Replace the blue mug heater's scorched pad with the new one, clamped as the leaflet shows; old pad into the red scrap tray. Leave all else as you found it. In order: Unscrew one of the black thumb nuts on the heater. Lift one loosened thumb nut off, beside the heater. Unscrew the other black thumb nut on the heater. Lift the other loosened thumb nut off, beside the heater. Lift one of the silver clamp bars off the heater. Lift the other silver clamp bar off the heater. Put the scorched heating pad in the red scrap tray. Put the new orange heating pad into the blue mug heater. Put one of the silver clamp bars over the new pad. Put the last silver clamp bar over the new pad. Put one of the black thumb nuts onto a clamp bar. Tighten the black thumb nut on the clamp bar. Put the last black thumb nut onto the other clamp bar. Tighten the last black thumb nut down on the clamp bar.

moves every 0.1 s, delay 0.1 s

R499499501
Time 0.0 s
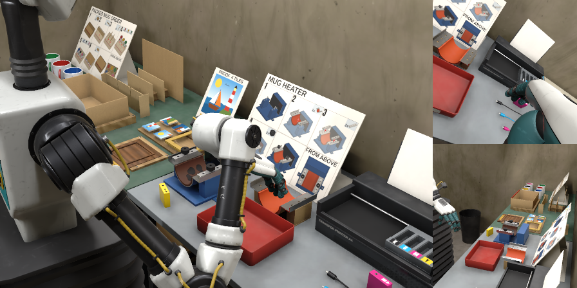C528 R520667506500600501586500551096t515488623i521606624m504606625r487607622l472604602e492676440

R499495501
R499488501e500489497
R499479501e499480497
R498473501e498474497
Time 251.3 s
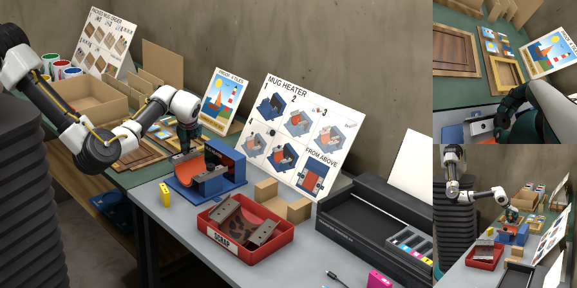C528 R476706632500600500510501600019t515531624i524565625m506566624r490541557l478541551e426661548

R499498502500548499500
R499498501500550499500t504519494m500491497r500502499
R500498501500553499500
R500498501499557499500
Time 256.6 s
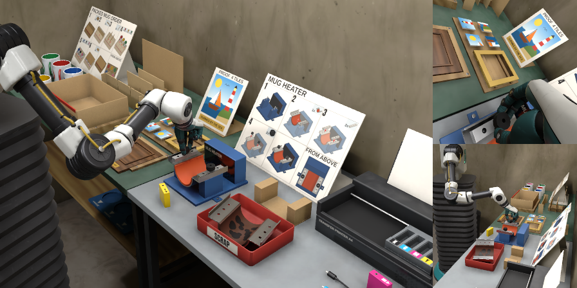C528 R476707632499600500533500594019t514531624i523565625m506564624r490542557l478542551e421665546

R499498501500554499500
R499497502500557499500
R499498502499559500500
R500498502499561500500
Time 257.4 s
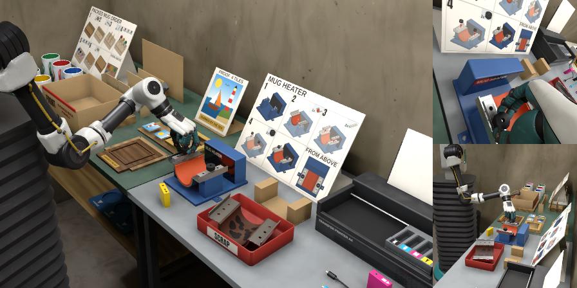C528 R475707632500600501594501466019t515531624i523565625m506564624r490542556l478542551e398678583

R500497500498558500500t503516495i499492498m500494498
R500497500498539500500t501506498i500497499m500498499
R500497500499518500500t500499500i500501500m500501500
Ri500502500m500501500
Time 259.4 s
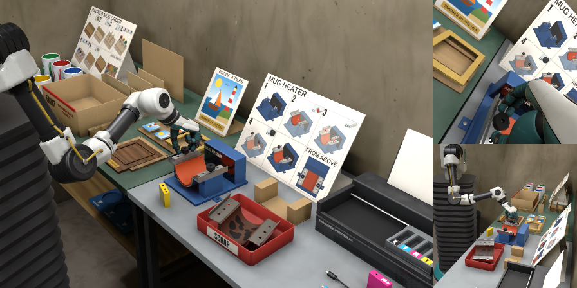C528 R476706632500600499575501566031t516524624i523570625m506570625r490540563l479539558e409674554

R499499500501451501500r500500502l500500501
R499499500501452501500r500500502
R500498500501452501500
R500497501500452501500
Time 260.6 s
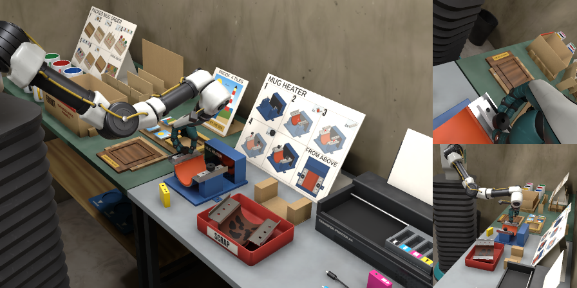C528 R476707633501600500412500547022t516528624i523566625m506565624r490540565l478539559e433656580

Rt500505499i500499500m500499500r500500502l500500502
Rt501513497i500495499m500495499r500500499l500500499
Rt502521494i499491498m500491497r500500497
R498498500500503501500
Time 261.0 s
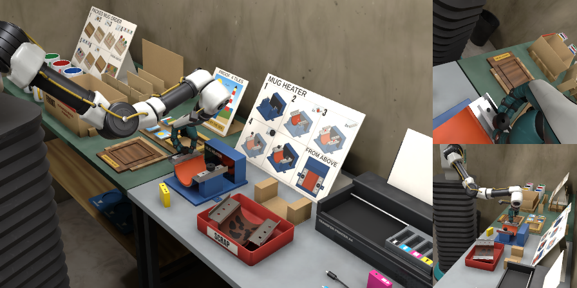C528 R476707632501600500412500547022t515528624i523565625m506564625r490540565l478539559e433656581

R498498500500520500500t502522493i499491498m500491497r500500497l501501498
R498498499499541500500r500500497l501501498
R498498499500552500500t502521493l501501498
R497498499501553500500r500500497l500500498
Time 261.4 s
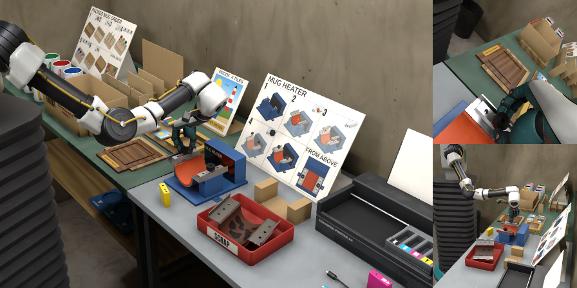C528 R476707632501600499428501569020t515529624i524564625m507564625r490540561l479540555e432658571

R497498500501552500500
R498498501501550500500t504521493m499490496r500501497l500500498
R498498501501549500500
R498498501500548500500
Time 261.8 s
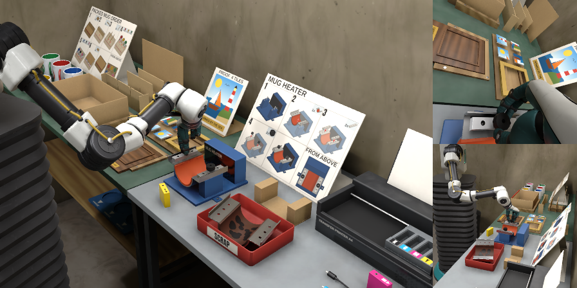C528 R476707632500600499491501600020t514529624i524564625m507564625r490540558l479540553e427661550

R498498501500548500500r499501499l500501499
R499498501500550499500
R499498501500553499500
R499498501500555499500t504521493r500502499l500501499
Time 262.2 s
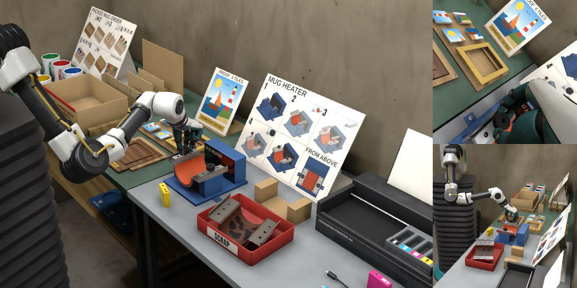C528 R476707632499600500555500583020t515529624i524564625m506564625r490542556l478541552e416669548

R499498501499557499500
R499498501499559500500
R500498501499561500500
R500498501499560500500
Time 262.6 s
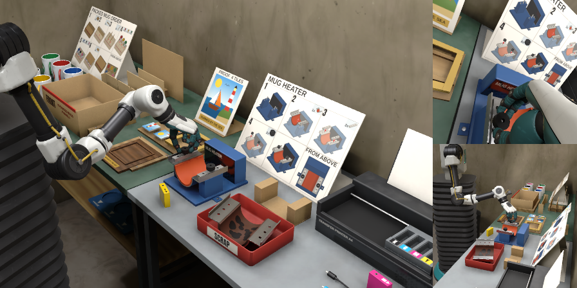C528 R476707632499600501598500520020t515530624i524564625m506564625r490543556l478542551e401679568

R499498501498560500500
R500498501498560500500
R500498501498561500500
R499498500499552500500t502513497i499495499m500494498
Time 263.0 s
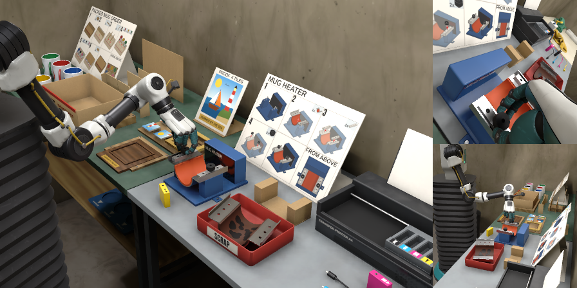C528 R476707632500600501581501441020t516529624i524564625m506564625r490543556l478542551e400676591

R499497500499530500500t501502500i500499500m500499500
Rt500498500i500502500m500502500
Ri500502500
hold
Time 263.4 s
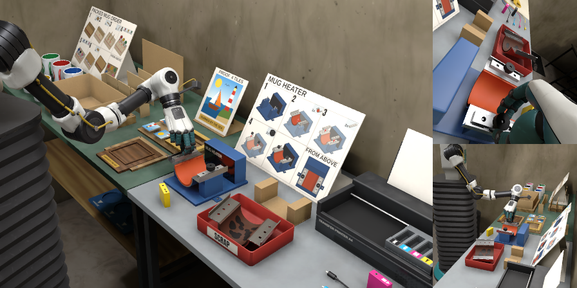C528 R476707632500600500545500411022t515527625i524565625m506565625r490543556l478542551e406670601

hold
hold
hold
R499499499500477500500t501497500i500503500m500503500
R499499499500454500500
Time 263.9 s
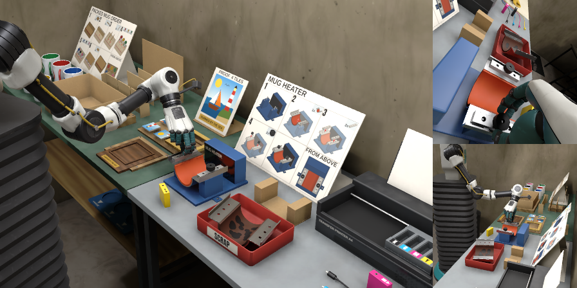C528 R476706633500600500547500412024t515527624i524566625m506566625r490543556l478542551e406669601

R498499498500441500500
R498497499500440499500t500499500r500499502l500499501
R499498500500440499500t499500500m500501500r500498506l501498505
R499498500500440500500r500498504l500498504
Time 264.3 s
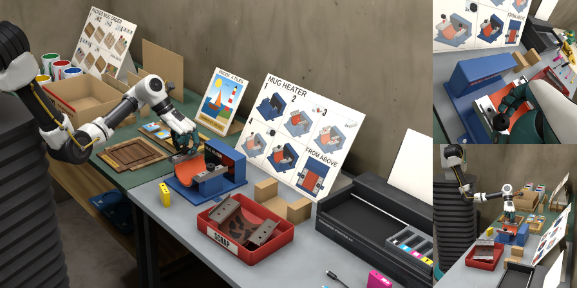C528 R476707632500600500596500472030t516524624i524569625m506569625r490543557l478541551e399678585

R499498500501441500500t499500500i500501500r500497504l501498504
R499498500501441500500r500498504l500499504
R499498500501442500500
R499498501501444500500
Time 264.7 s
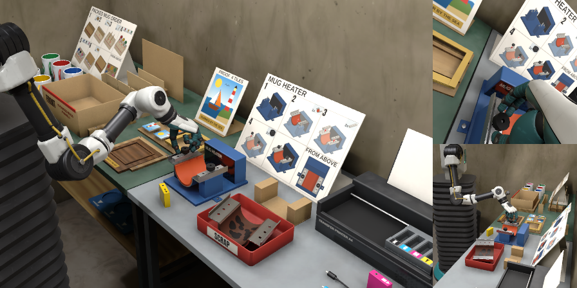C528 R476707632500600499586501551031t515524624i524570625m506570625r490539563l478539557e404677562

R498498501501447501500r500500502l501500502
R499498501501449501500
R499498500501451501500
R500497501501453501500r500501501
